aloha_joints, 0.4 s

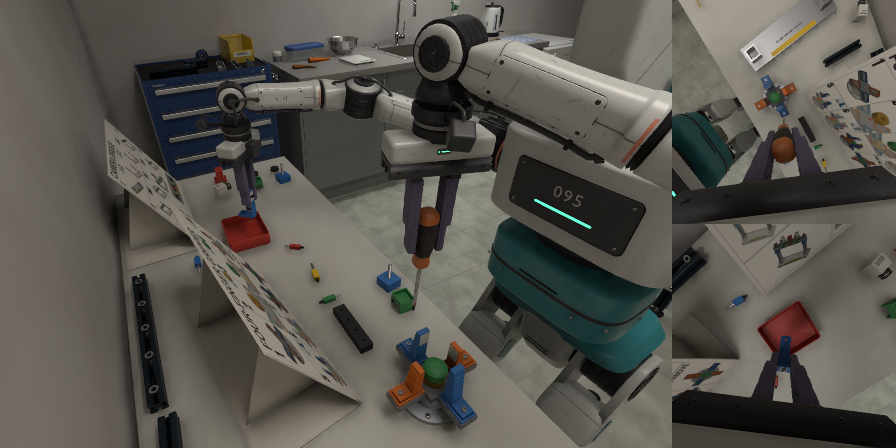R joints 114 56 -119 44 -74 94 32, 510 -581 137, 0 1 -100, -73 -68 -1, 21. L joints 124 0 -88 69 -58 103 -38, 404 -50 300, 0 1 -100, 93 -37 0, 30. Torso joints 281. Base. Camera 726 263 636, -40 -71 -57, -86 50 -2
[2.166, 0.003, -1.534, 1.212, -1.015, 1.805, -0.668, 0.23, 1.985, 0.978, -2.071, 0.766, -1.292, 1.635, 0.563, 0.16, 0.281, 0.000, 0.000, 0.000]

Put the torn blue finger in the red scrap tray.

[2.166, 0.003, -1.534, 1.211, -1.014, 1.806, -0.669, 0.00, 1.895, 0.940, -2.060, 0.654, -1.277, 1.583, 0.453, 0.00, 0.281, 0.000, 0.000, 0.000]
